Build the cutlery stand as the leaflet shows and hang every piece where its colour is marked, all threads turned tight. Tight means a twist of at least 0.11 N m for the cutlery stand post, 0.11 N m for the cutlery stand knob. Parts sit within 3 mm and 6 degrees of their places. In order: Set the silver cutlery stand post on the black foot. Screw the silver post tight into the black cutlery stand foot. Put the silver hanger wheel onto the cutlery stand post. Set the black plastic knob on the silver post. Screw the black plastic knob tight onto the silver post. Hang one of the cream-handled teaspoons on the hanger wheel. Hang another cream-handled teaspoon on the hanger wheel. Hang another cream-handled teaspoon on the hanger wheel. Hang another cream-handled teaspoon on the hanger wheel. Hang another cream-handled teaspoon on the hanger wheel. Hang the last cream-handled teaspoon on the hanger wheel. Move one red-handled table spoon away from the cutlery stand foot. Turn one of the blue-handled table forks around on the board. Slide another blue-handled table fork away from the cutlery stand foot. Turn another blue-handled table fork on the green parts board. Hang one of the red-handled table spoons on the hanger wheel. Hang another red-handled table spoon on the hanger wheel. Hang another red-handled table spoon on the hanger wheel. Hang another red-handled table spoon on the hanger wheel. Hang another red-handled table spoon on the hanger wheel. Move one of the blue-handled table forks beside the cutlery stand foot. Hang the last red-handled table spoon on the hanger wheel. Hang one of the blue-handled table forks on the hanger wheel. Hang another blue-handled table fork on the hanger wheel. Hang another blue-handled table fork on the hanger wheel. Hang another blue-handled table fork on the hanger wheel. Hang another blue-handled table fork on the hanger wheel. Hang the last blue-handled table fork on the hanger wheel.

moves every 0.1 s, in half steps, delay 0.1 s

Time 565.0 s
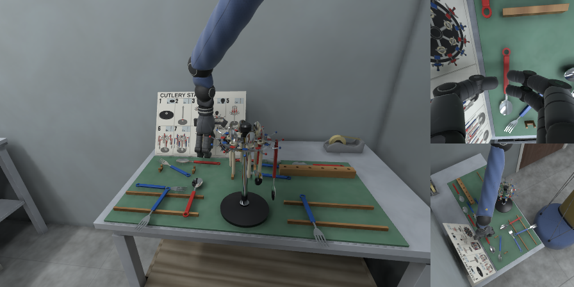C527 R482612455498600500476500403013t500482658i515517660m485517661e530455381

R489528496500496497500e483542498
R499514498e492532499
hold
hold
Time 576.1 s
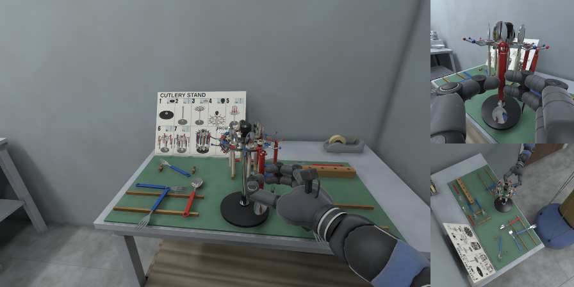C527 R523576363454507588589501546006t500485659i515513660m485513660e612479253

R514496509500474500500t500504497
R520496513502468499500
R524498515500462500500
R525498521499456498500i500499500
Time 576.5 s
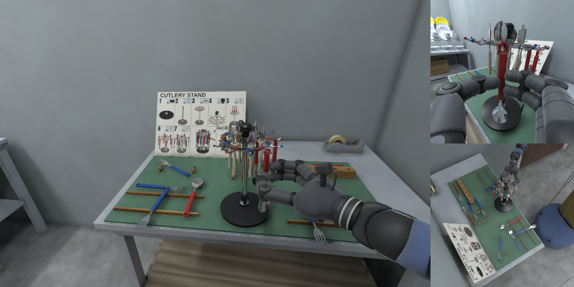C527 R526576365436505576577500564006t500485659i515513660m485513660e613475253

R525496527499452498500e501490539
R523494531500450500500
R522496533500450500500
R519496536499450498500
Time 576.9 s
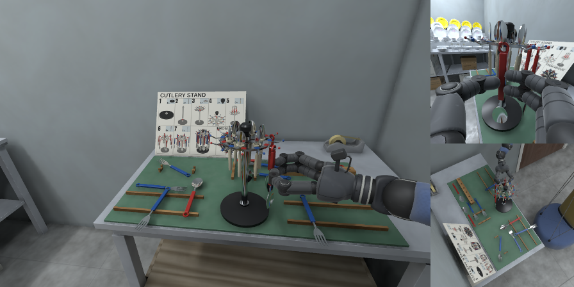C527 R531577370413505550550501587006t500485659i515513660m485513660e613473260

R513496535499450498500
R508494534499454498500
R504494532500458500500
R502494526502464499500
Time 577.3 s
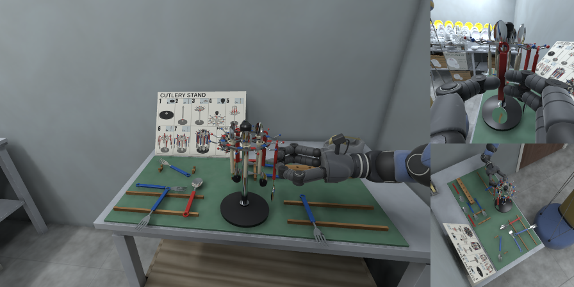C527 R535577377402506518518501598006t500485659i515514660m485513660e611475277

R498494521500470497500
R499494516499480498500
R498496507500488500500i500498499
R496500495500500500500
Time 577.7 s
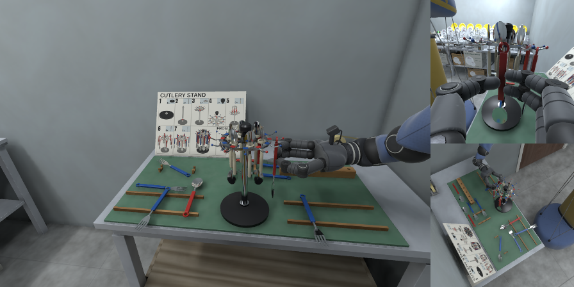C527 R535576380400506500500501600006t500485659i515514660m485513660e607474293

R496500491502510499500
R497500490
hold
hold
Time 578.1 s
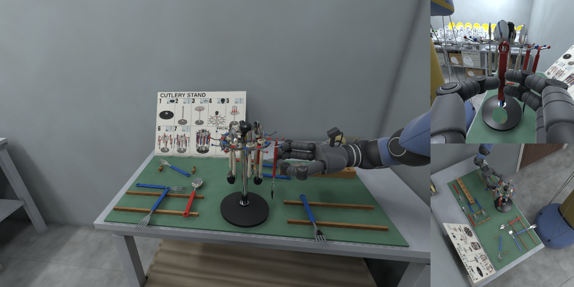C527 R535577379400506503503500600006t500485659i515513660m485513660e607475291

hold
R498498501500494500500
R501498502500488500500
R500498503500490500500
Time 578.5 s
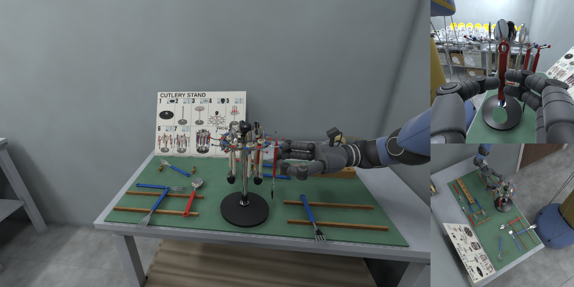C527 R535577380400506500501501600006t500485659i515513660m485513660e607475292

Rt500503498i500499499m500498499
Rt500501500i500499500m500499500
Rt500499500i500501500m500501500
Rt500498500i500502500m500502500
